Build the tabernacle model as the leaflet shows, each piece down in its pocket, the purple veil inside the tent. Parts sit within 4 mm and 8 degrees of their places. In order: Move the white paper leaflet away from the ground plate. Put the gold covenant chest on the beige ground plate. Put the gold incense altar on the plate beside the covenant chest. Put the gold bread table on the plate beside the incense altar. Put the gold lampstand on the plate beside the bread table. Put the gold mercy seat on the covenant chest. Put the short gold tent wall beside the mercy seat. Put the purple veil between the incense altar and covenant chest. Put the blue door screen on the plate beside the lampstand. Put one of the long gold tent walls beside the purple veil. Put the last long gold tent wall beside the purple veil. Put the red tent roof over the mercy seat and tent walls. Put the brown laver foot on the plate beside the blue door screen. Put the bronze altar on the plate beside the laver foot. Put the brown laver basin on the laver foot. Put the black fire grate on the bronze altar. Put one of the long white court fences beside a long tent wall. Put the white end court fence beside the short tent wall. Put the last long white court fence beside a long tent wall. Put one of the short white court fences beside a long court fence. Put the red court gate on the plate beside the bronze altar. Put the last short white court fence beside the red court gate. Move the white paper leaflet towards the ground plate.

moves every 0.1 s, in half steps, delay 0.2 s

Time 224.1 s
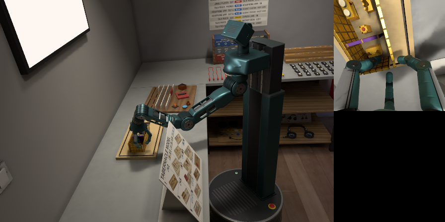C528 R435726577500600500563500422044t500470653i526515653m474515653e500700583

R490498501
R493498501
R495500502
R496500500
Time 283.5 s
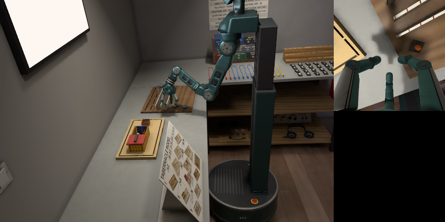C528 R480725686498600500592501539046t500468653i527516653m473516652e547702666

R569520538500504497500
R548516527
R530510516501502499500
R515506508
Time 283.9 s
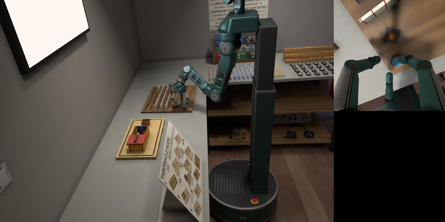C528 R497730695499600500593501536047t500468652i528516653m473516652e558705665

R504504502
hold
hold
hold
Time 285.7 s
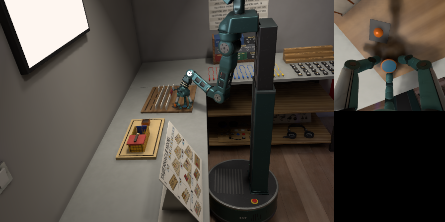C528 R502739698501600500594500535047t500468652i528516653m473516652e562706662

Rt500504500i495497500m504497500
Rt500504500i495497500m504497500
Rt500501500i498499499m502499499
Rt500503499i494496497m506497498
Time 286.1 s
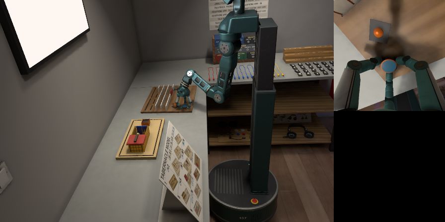C528 R502739698501600500594500535037t500472652i523513653m477513653e562706662

Rt500507497i490494495m510494495
Rt500509497i488493495m511493495
Rt500508497
hold
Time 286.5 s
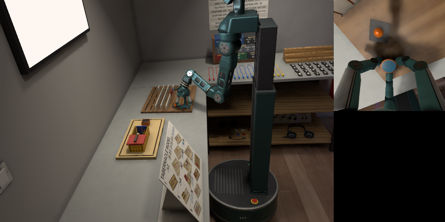C528 R502739698501600500594500535035t500473652i521512653m478513652e562706662

Ri489494495
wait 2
R500494500
R500488500
R500480500
R500476500
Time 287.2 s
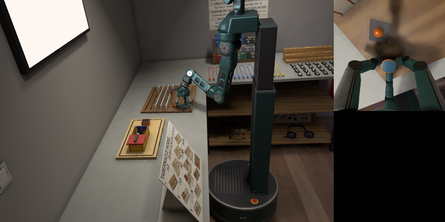C528 R502739698501600500594500535034t500473652i521512652m478513652e562706663

R500478500
R500482500
R500486500
R500490500
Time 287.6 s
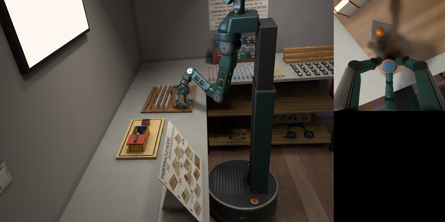C528 R502734698500600500593500535034t500473652i521512652m478513652e561706664

hold
hold
hold
R499490499
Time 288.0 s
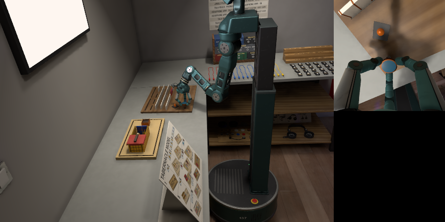C528 R502732698501600500594500535034t500473652i521512652m478513652e560705664

R496480496
R485470486
R472464474500498500500
R450462456500496500500
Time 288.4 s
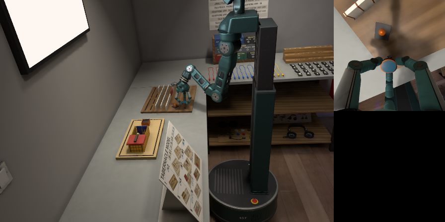C528 R501729697501600500594500535034t500473652i521512652m478513652e559705665

R436466439499496501500
R426474432499496501500
R426480429
R426486429
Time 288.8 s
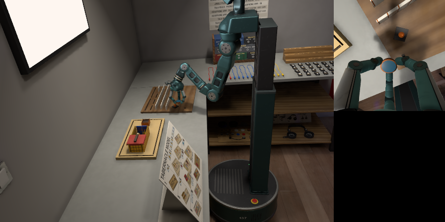C528 R490721687500600500593500538034t500473652i521512652m478513652e552703666

R425492427499500501500
R424498429
R424502429499498501500t500508497i490493496m509493496
R424506429i490493496m509493496
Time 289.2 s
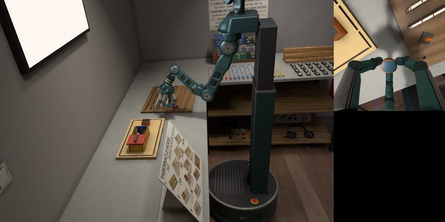C528 R473719671500600499592500538034t500473652i521512652m478513652e542700663

R424510429i490493496m509493496
R423514432500498503500m509493496
R423516432m509493496
R425518433m509493496
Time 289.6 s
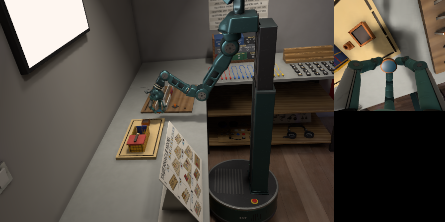C528 R456721656501600499592500539034t500474652i521512653m478513652e531696657

R425520436m509493496
R433520442m509493496
R443518451498500504500m509493496
R460516466i490493496m509493496
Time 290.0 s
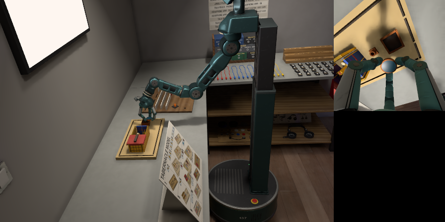C528 R440725641501600499592500540034t500474652i521512653m478513652e520688651

R476512482500500503500i490493496m509493496
R489506494i490493496m509493496
R494502500i490493495m509493496
R499502501i490493495m509493496
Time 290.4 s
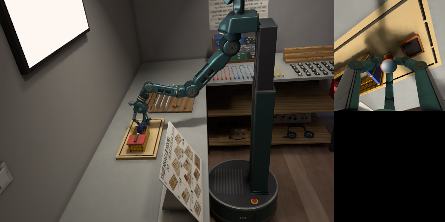C528 R433728634500600499592501540034t500474652i521512653m478513652e514683647

Ri490493495m509493496
Ri490493496m509493496
Ri490493496m509493496
Ri490493496m509493496
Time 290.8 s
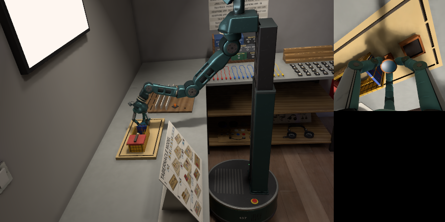C528 R432728634499600499592501540034t500474652i521512652m478513652e514682647

Ri490493495m509493496
Ri490493495m509493496
Ri490493495m509493496
Ri491493496m509493496
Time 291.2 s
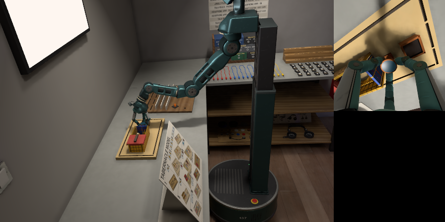C528 R432728634499600499592501540034t500474652i521512653m478513652e514683647

Ri491493496m509492496
Ri491493496m509492496
R500504500i490493496m509492496
R500508500501498499500i491493496m509492496
R501508499i490493496m509492496
R499508499i490493496m509492496
R500510500i490493496m509492496
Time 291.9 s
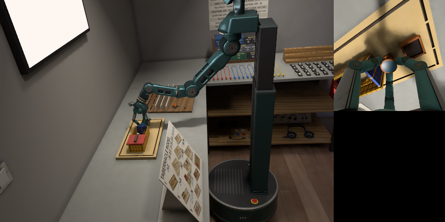C528 R432729634499600499591501541034t500474652i521512653m478513652e514682647

R500508500i490493495m509492496
R500508500i490492495m509492496
R500510500i490492495m509492496
R500510500t500509497i491493496m509492496
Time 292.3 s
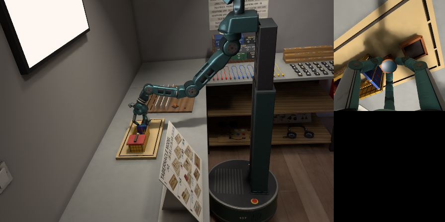C528 R432731634500600500591501541034t500474652i521512653m478513652e514683647

R500508500i491493496m509492496
Ri491493496m509492496
Ri491492496m509492496
Ri491492496m509492496
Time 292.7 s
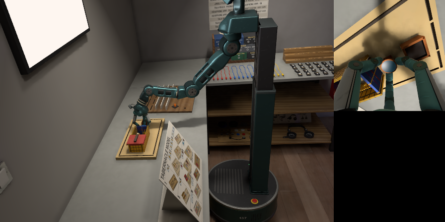C528 R432733634500600499591501541034t500474652i521512653m478513652e514683647

R500502500i491492496m509492496
Rt500506498i493494497m507494497
Rt500502499i498498499m502498499
Rt500499500i501500500m499500500
Rt500499500i501501500m499501500
Rt500498500i501501500m499501500
Rt500498500i502501500m498501500
Rt500496500i503502500m497502500
Rt500498500i505503500m497502500
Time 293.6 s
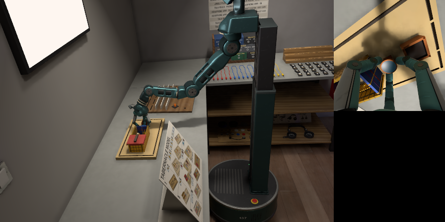C528 R432733634500600499591501541038t500471652i523513653m476514652e514683647

hold
Ri502501500
hold
hold
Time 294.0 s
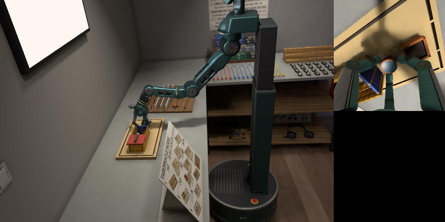C528 R432733634500600499591501541046t500469652i527516653m473515652e514683647

R501492499
R501486499m499500500
R501480499
R500476500
R500474500
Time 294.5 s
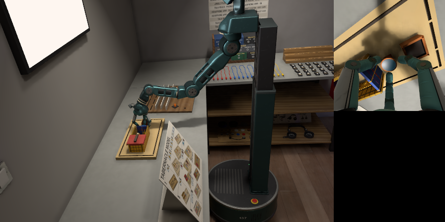C528 R432731634500600499591501541046t500469652i527516653m473516652e514683647

R500476500
R500484500
hold
hold
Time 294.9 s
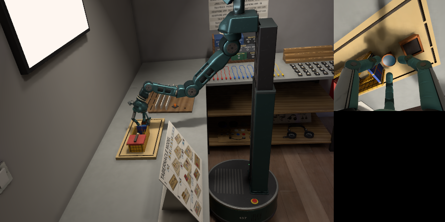C528 R432726634499600499591501541047t500469652i527516653m473516652e513682647

R500500500
R500498500t500502500i497498500m502499500
R501492504503500500500t500508500i492495500m507496500
R506486513t500504500i498499499m502499500
R522480534501500501500t500504499i494496498m506496498
R539480559501502501500t500502500i497498500m502499500
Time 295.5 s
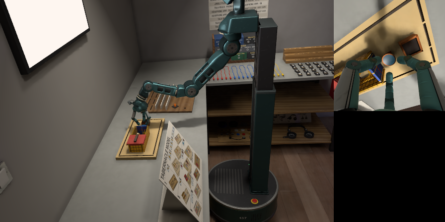C528 R432725634499600500591500541040t500472652i524514653m475515653e513682647

R552482577500506500500t500504500m504498500
R557488583500510500500i497498501
R559496584500512500500t500501500i499500500m501499500
R560502586500514497500t500503499i495497498m504498499
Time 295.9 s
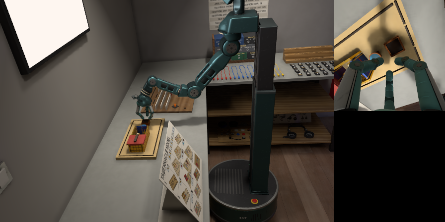C528 R440721646498600501592501539031t500476652i520511652m479512652e519687652

R560504586500516497500t500501500i499499499m501499500
R561506585499518499500t500501500i497498499m502499499
R561510585499520499500t500504499i494497498m505497498
R560512583501520499500t500500501i500500501m501500500
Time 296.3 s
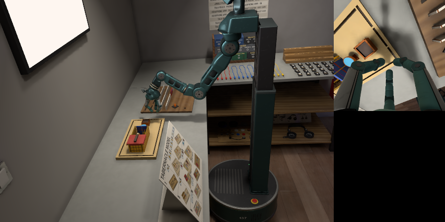C528 R453721664498600501596501529024t500479652i516510652m482510652e528694659

R560512583501522499500t500503499i497498499m504498499
R560514583500522497500t500499501i504502502m498501502
R560518583500524497500
R560520580500524497500
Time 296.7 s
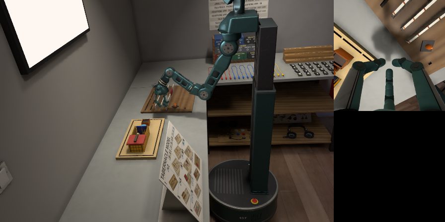C528 R466723682498600501599502514019t500481652i514508651m485509651e538698665

R552520571501522499500t500499500i502501500
R545518559501518499500
R531514542501514499500
R520512525500510500500
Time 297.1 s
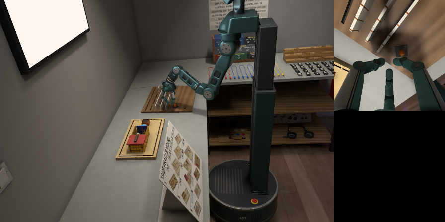C528 R479727699500600500600500497023t500480652i517510653m483510653e546701669

R509508513
R502504506
R500500503501500499500
R500500500
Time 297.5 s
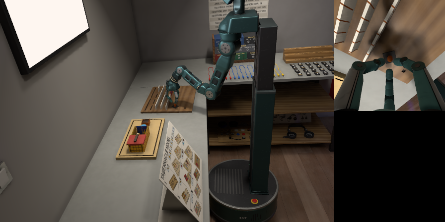C528 R484730706500600500599500489024t500480652i518510652m483510653e549702670

hold
hold
hold
R501508499
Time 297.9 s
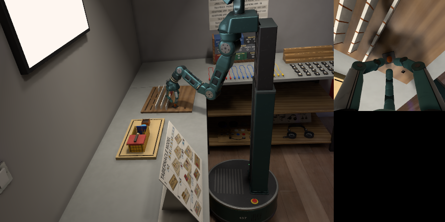C528 R484730706500600501599500489024t500480652i518510652m483510653e549702670

R501516499
R501522499497498500500
R501526499
R501524499500500500500
R501518499
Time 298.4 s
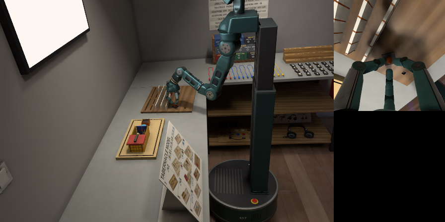C528 R484733706500600500599500490024t500480652i518510652m483510653e550702669

R500512500
R500508500
hold
hold
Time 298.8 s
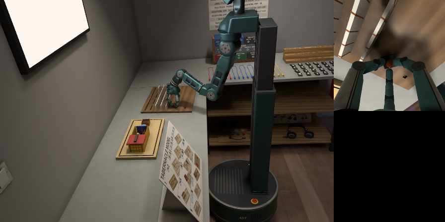C528 R484737706500600500599500490024t500480652i518510652m483510653e551703668

hold
R500500500t500505500i496498500m505497500
hold
Rt500505500i496498500m505497500
Rt500505500i496498500m505497500
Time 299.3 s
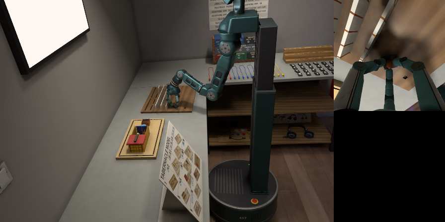C528 R484737706500600500599500490019t500482652i516509652m485509653e552703668

Rt500505500i496497500m503498500
Rt500502499i497498498m504498498
Rt500505497i493496496m508495495
R500502500t500508495i489494493m512493492
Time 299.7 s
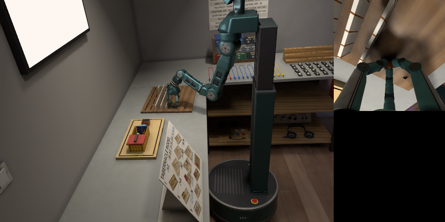C528 R484737706500600500599500490013t500486653i514508653m488507654e552703668

hold
hold
hold
R500492500m510494494
R500486500
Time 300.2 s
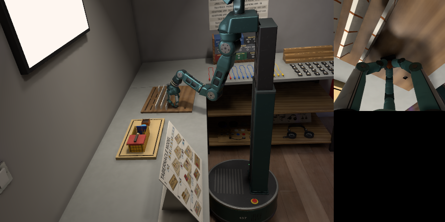C528 R484737706500600500599500490011t500486652i513507652m489506652e552703668

R500482500
R500480500
R499482501
R500488500
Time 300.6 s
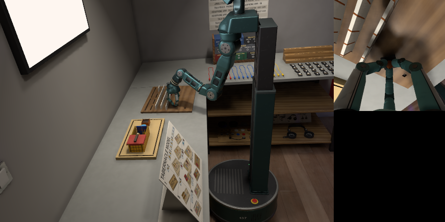C528 R484735706500600500599500490011t500486652i513507652m489506652e551703668

hold
hold
hold
R497492500500498500500
R493482495500496500500
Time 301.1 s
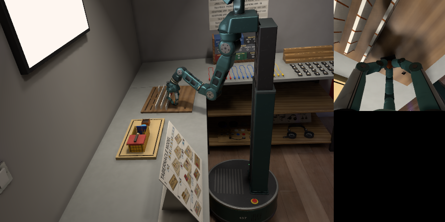C528 R484732706500600500599500490011t500486652i513507652m489506652e550702669

R481468482500490500500
R470462466499484499500
R454466445496476498500
R441476427496472498500
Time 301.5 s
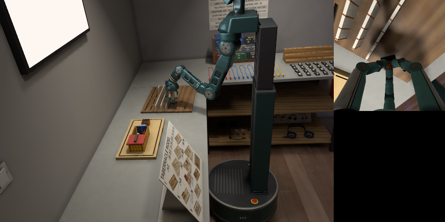C528 R481727703500600500600500495011t500486652i513507652m489506652e548701670

R434486419499470499500
R433494421500470500500
R431498422500468503500
R430500423500468503500
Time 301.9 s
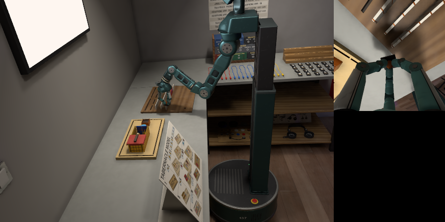C528 R469723688502600499599498516011t500486652i513507652m489506652e539698668

R428502425500468503500
R428504425500470503500
R428506425500472503500
R428508425500472503500
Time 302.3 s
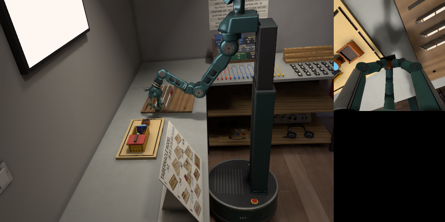C528 R453723671501600500592499539011t500486652i513507652m489506652e528693664

R436510434500474503500
R447510446500478503500
R461508462500486503500
R476506476500492503500
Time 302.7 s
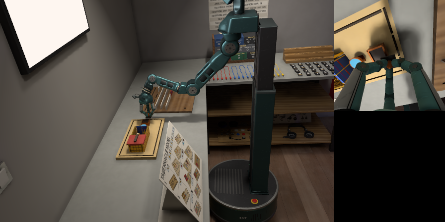C528 R439725656501600500582499557011t500486652i513507652m489506652e517686659

R489504491500496503500
R496502498
hold
hold
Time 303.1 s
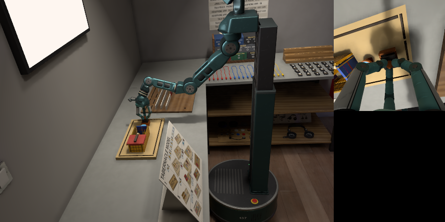C528 R434727651500600500579500562011t500486652i513507652m489506652e513682657

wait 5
R501502499
R501506499499498501500
R501510499
R500510500
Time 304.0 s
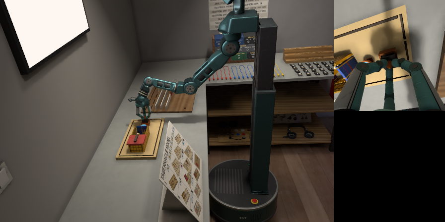C528 R434727651499600500579501562011t500486652i513507652m489506652e513682657

R500510500
R500510500
R501510499
R500510500
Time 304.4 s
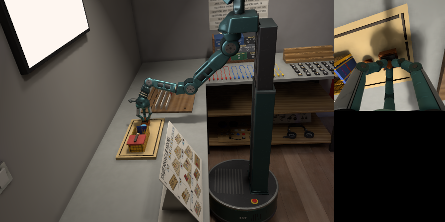C528 R434729651499600500578501562011t500486652i513507652m489506652e513682657

R500508500
hold
hold
Rt500504498i495497497m505497497
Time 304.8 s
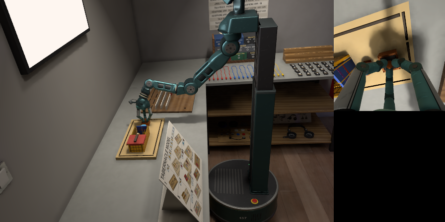C528 R434731651499600500578501562011t500486652i513507652m489506652e514683657

Rt500501500i499500500m501500500
Rt500499500i501500500m499500500
Rt500498500i501501500m499501500
Rt500498500i502501500m498501500
Rt500497500i502501500m498501500
Ri503502500m497502500
Ri501501500m496502500
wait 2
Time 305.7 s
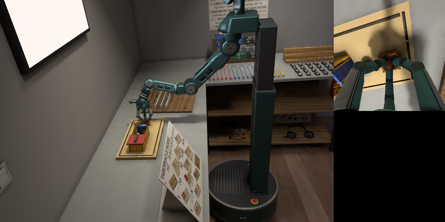C528 R434731651499600500578501562019t500482652i517510652m486508652e514683657

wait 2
R500482500
R500464503
R502452514500504500500t500499500
R508446530499508499500
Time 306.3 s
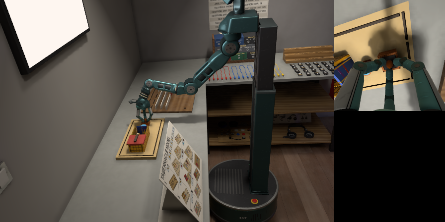C528 R434730651499600500578501562021t500481652i517510652m484509652e514683657

R512442556497514497500t500499500i501500500
R515442577495520497500
R517448592493522495500
R518454596492522494500
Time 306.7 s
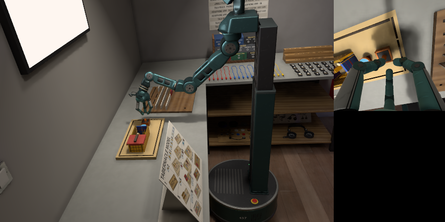C528 R436718658499600499582501558022t500480652i517510652m483510652e513681660

R520460598492524494500
R520464598492524497500
R522466598493524498500
R522466601496524498500
